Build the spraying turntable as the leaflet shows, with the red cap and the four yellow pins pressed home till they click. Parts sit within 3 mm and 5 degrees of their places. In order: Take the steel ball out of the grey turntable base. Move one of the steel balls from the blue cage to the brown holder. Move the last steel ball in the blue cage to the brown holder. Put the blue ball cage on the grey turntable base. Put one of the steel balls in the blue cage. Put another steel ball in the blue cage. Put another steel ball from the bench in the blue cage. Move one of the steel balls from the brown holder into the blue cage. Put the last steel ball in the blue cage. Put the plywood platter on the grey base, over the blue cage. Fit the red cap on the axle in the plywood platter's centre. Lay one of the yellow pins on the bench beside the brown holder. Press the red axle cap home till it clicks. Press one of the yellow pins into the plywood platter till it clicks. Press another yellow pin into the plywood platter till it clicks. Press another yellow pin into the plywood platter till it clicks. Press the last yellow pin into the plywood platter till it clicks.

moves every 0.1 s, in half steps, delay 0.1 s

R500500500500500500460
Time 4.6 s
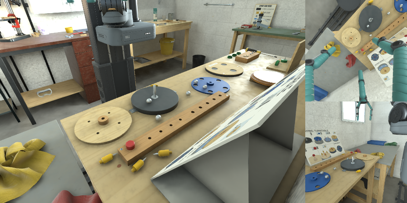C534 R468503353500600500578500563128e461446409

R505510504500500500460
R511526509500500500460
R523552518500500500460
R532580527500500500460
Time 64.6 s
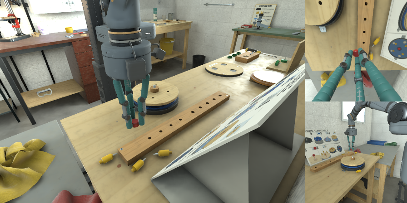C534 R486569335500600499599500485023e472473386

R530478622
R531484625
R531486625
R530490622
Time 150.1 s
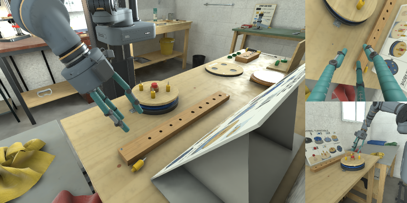C534 R479574337540591505581462545062e446476384

R507488383443426545500e586508494
R513476394452436540500e572506501
R513472414462450533500e558504501
R511476439472466525500e542500503
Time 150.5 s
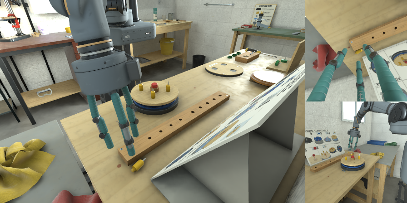C534 R481572314514597482548509587062e463479382

R508484466485482515500e524498506
R501492487493494506500e510498502
hold
hold
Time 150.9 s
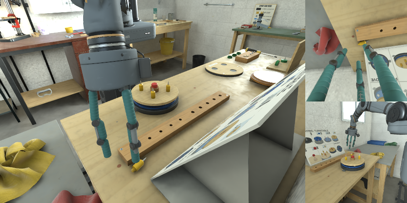C534 R482569307508596474536522591062e469479382

hold
R500506500502512496460
R497512501503528493460
R497518501504552486460
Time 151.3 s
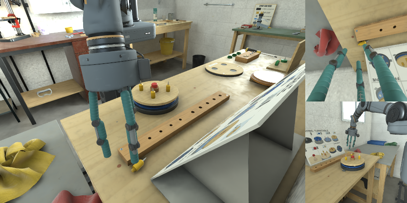C534 R482570308508596474542521588061e469479382

R497522503504570480460
R497524503504572480460
R495526502505564483466
R499532502505542489500
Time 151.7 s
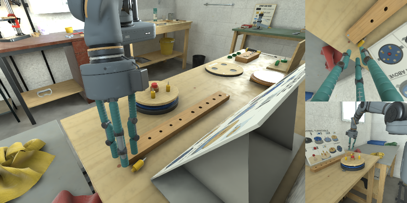C534 R481574308508596473581510558030e470481382

R500536500502518496500
R500532500
R500524500498500499500
R500518500
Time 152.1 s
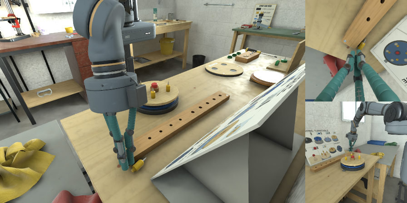C534 R481581308507596474588506546008e471485381

R500512500500500500500
R504506495
R508504491
R511502490
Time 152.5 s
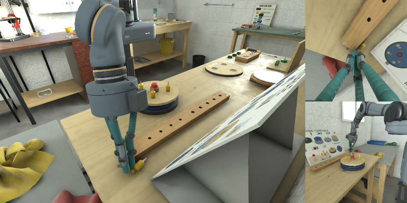C534 R482583308508596473588506546008e471487380

R511502490
R511502490
R511502490
R508502491
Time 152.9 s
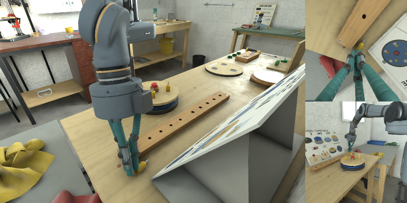C534 R484583305508596474588505546008e472490379

R505500493
R502498496
R502494496
hold
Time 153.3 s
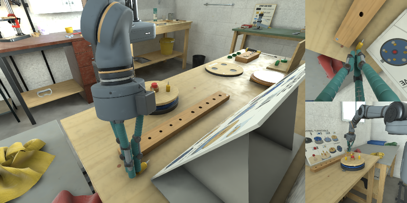C534 R485582304508596474588506546008e473492379

hold
hold
hold
hold
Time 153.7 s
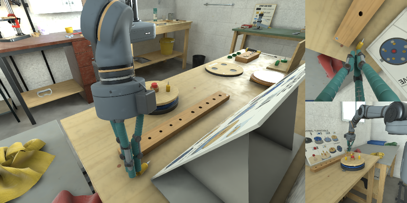C534 R485582304508596474588506546008e473492379

R500486500
R503472503502500501540
R509468519508500506540
R517470536515500511540
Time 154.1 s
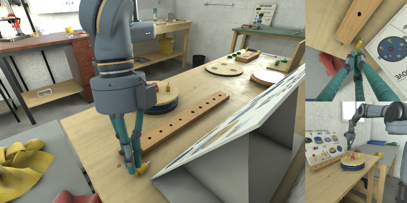C534 R486578305507596475588506547011e473490379

R527482553519502517540
R530494561523502518540
R526504551520502515500
R514508534511502509500
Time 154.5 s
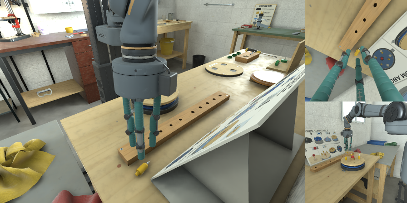C534 R492574316496599488588509547044e480490381

R505506518507500505500
R501500507
hold
hold
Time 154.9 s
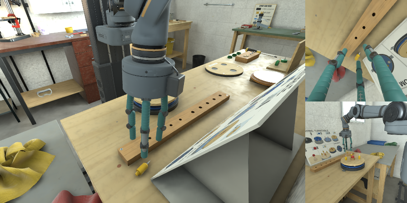C534 R493575319493599492588510547062e484493381

hold
B500493501
B500479501
B500464500
B500453500
